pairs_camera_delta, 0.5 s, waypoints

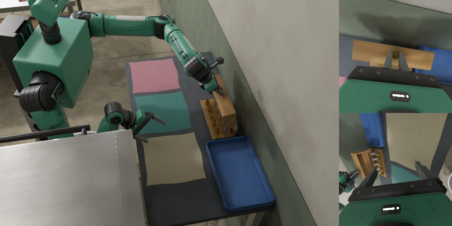R -66 77 1440, 71 36 60, -65 66 38, 110. L 228 -97 1509, 60 43 67, 18 75 -64, 18. Base. Camera 2126, 0 -66 -75

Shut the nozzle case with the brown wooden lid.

R: position x=+0 y=+0 z=+0 | L: position x=-29 y=+20 z=+12 rotation rx=+1.0 ry=+2.5 rz=-2.1 grip=-3 | base forward=+0 left=+0 turn_left=+0.0
